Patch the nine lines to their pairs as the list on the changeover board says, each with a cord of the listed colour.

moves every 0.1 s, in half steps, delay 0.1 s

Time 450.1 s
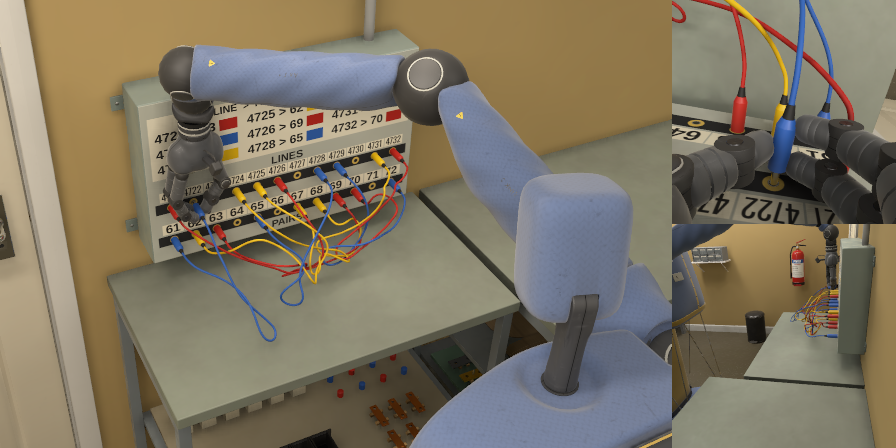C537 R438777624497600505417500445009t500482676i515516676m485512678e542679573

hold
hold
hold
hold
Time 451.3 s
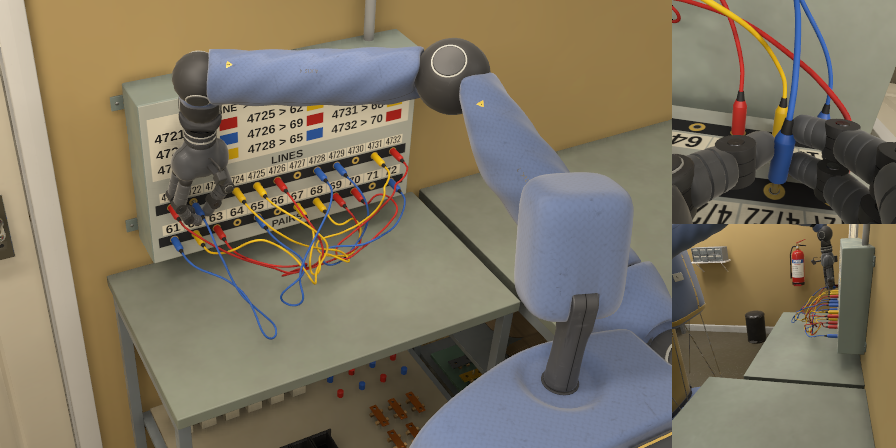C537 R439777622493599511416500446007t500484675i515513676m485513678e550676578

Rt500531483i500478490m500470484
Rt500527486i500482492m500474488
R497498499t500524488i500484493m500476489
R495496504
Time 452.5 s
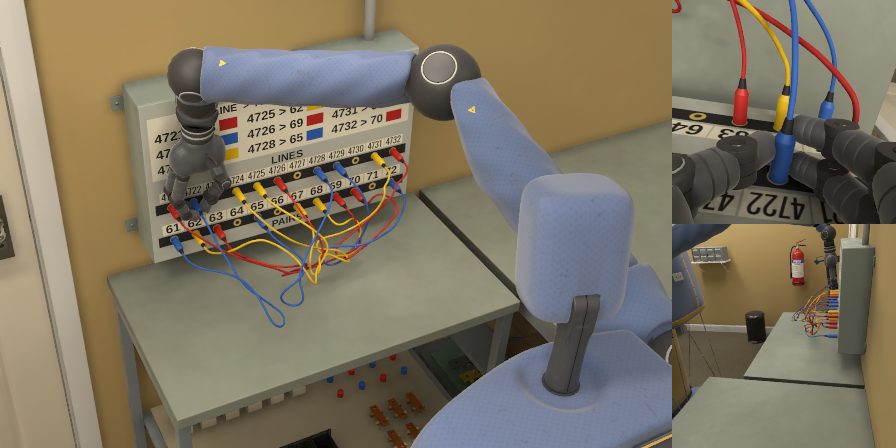C537 R438777625493599510416500446006t500484675i515513676m485513678e547679576

hold
R496496501t500519492i500487495m500483493
R497496499t500501500i500499500m500499500
R497498499t500499500i500501500m500501500
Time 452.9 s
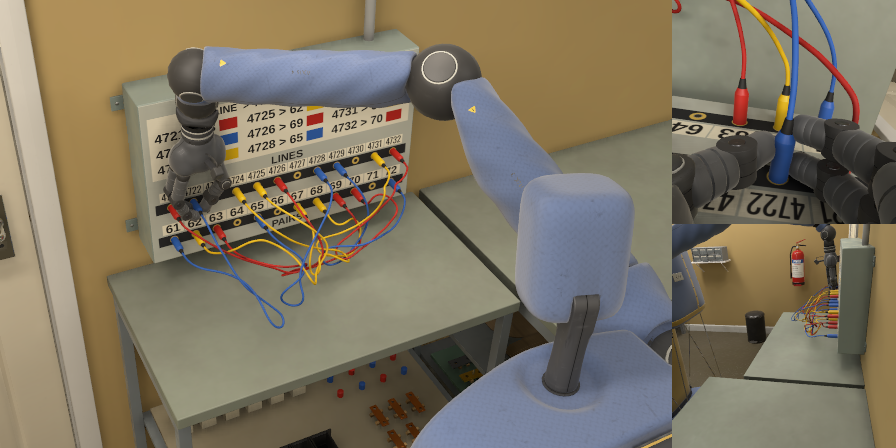C537 R438777625493599511416500446008t500483675i515513676m485513679e547678576

Rt500498500i500503500m500503500
Rt500498499i500503499m500503499
hold
Rt500499499i500501500
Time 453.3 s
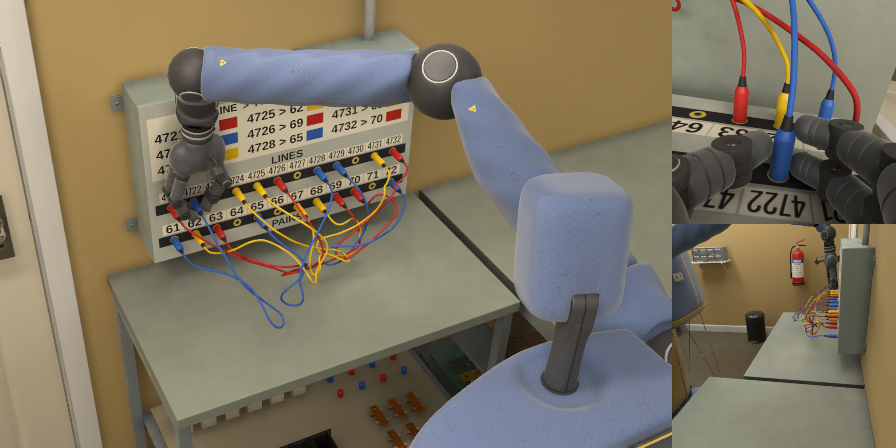C537 R438777626493599511416500446013t500480675i515517676m485515678e547678577

R500494494m500503501
R504480488t500501500i500499500
R510466477t500502500i500499500e505478491
R525454449499500498500t500501501i500500501m500503500
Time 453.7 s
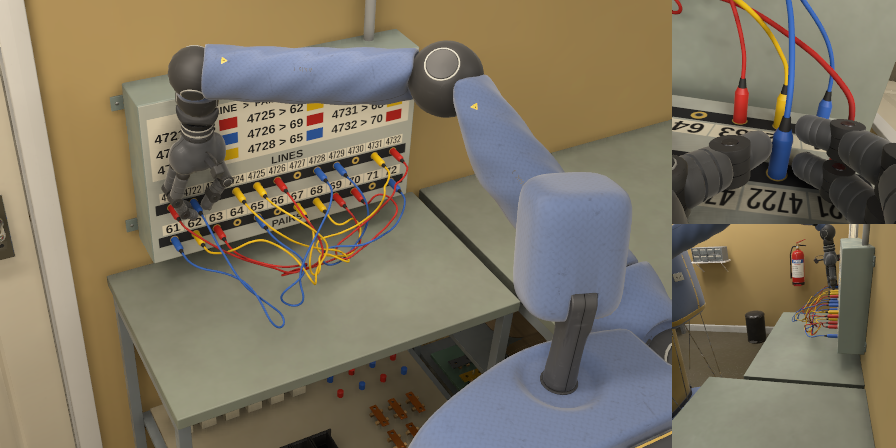C537 R439774623493599511416500446014t500481675i515517676m485518679e549675576

R540452422497500497500t500495501i500506501m500508499e540452497
R556458407494502496500t500485501i500515501m500515499e552440495
R568464400492506497500t500477501i500523501m500522500e559434492
R578462404494508496500t500473501i500528501m500526500e571444500
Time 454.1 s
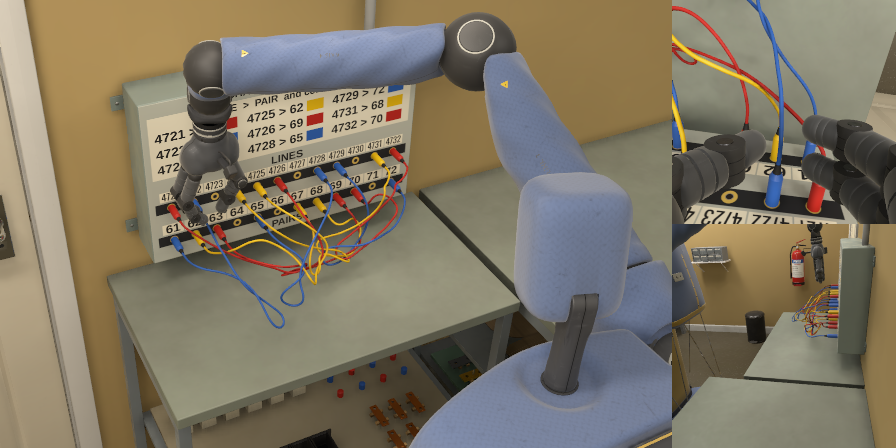C537 R450765604495599509415500448040t500468676i515530677m485531678e563660575

R586458412497512497500t500475500i500526500m500524500e581456509
R590454419497514499500t500484500i500517500e586462511
R592450423500514500500i500509500e587466508
R593450424500516500500e583468504
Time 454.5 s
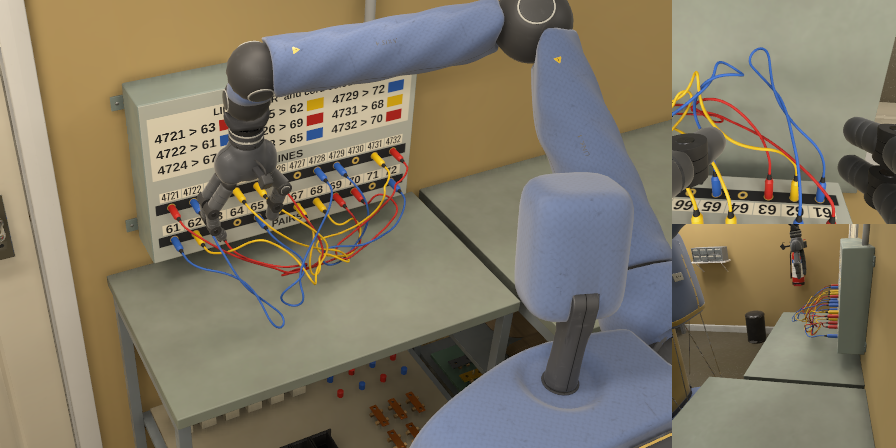C537 R470755586495599510410500456087t500444677i515554678m485554678e583650576

R592450423499516498500e581468498
R592450423499516498500e578470495
R593450424499516498500e579466488
R588452428499514498500e577448465
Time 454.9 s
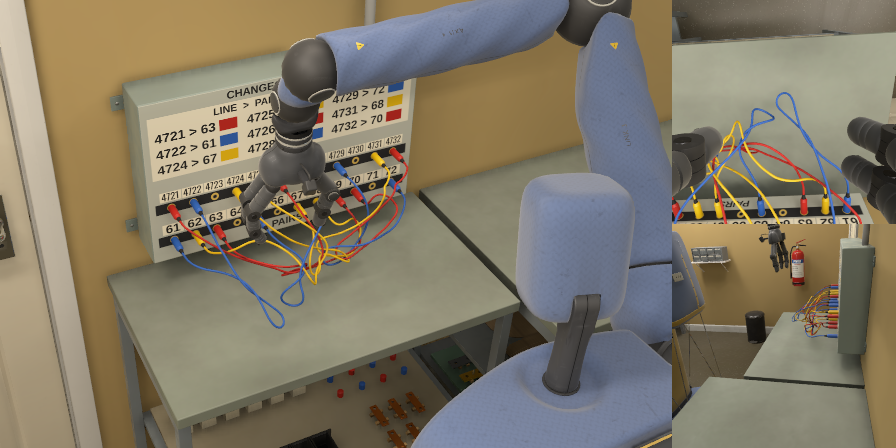C537 R490744570495599511405499468089t500444677i515555678m485555678e602642574

R579458434499514498500e568448460
R559466448499510498500e552458462
R537478468499506498500e535464464
R515490483e517478478
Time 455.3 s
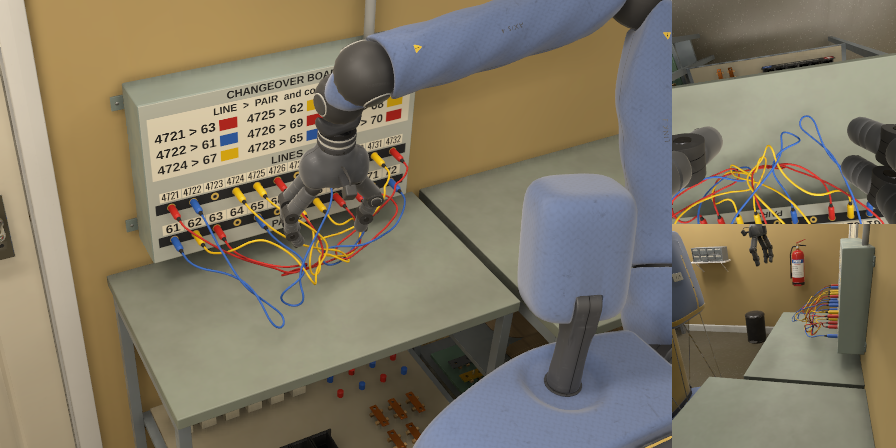C537 R504737559496599513403499475089t500444677i515555678m485555678e614631564

hold
hold
hold
hold
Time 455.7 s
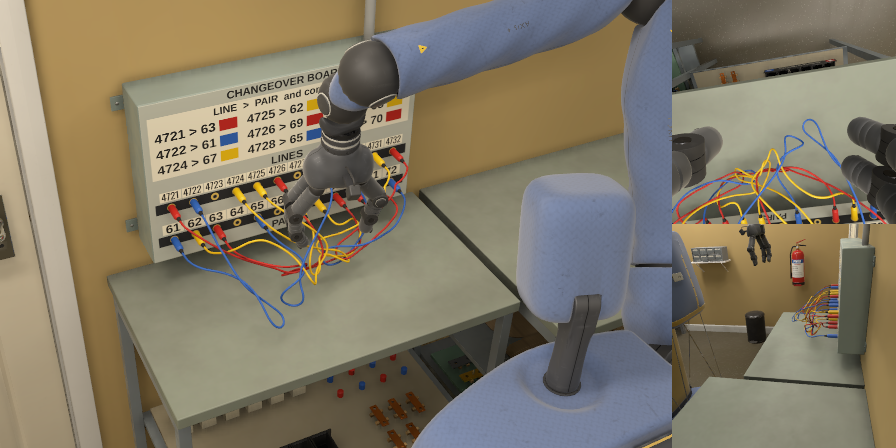C537 R504737559497599512403500475089t500444677i515555678m485555678e615630563

R500496496
R500496496
R500496496
hold
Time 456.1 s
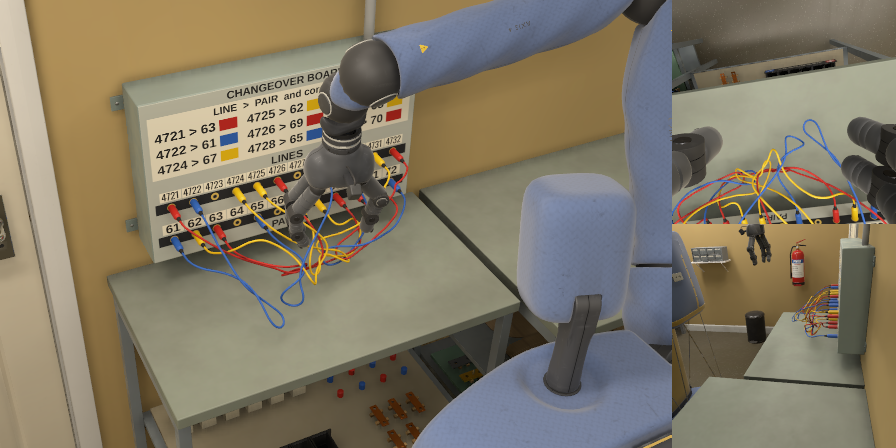C537 R505737558497599512403500475089t500444677i515555678m485555678e615630563

R500498496
hold
hold
hold
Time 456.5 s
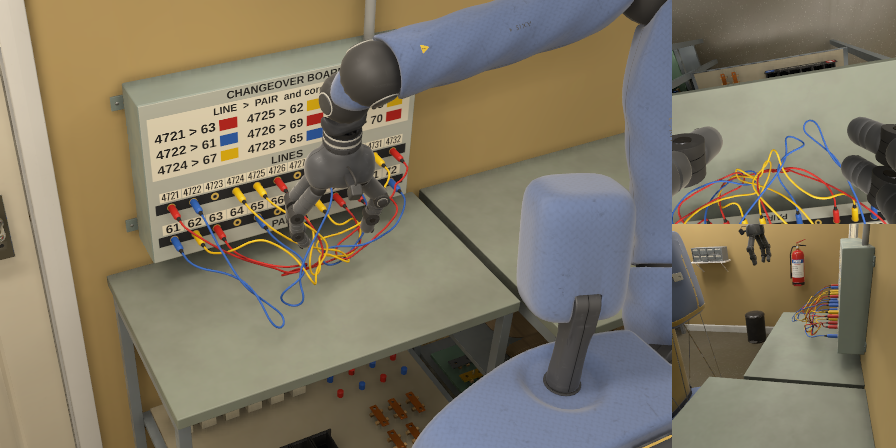C537 R505737558497599512403500475089t500444677i515555678m485555678e615630563

hold
hold
hold
hold
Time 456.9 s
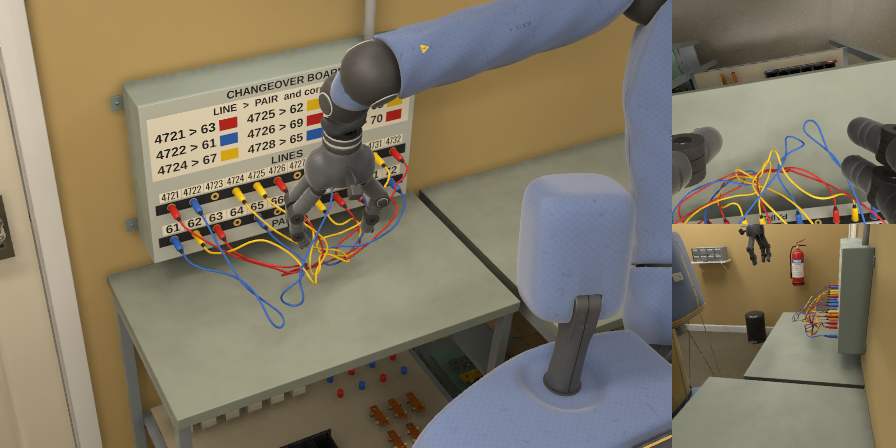C537 R505737558497599512403500475089t500444677i515555678m485555678e615630563

done
